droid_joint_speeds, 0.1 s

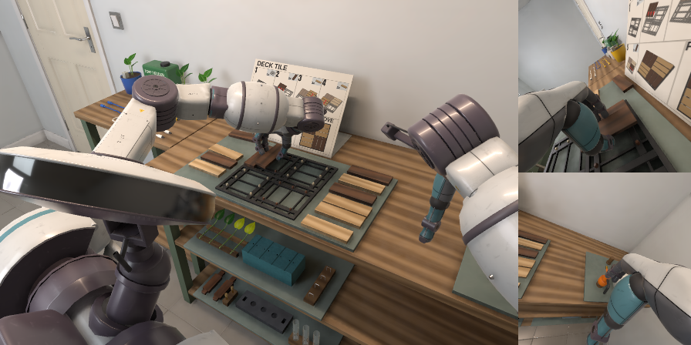R joints 135 61 -65 125 -105 105 -109, 644 -265 277, 0 0 -100, 97 -26 0, 119, tips 21 -14 152, 30 130 154, 6 130 155. L joints 143 36 -118 79 73 -111 135, 853 388 58, -3 21 -98, 15 -97 -21, 40, tips 21 -27 153, 30 -87 155, 6 -88 154. Torso joints 270. Base. Camera 56 -382 753, 56 59 -57, 70 -72 -6

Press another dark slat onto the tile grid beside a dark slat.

[0.00, 0.00, 0.00, 0.00, 0.00, 0.00, 0.00, 0.00, 0.000, 0.000, 0.000, 0.000, 0.000, 0.000, 0.000, 0.000, 0.000, -0.02, 0.00, 0.00, 0.01, -0.01, 0.01, 0.02, 0.79, 0.000, 0.000, 0.000, 0.000, 0.000, 0.000, 0.000, 0.000, 0.000, 0.000, 0.000, 0.000, 0.00]
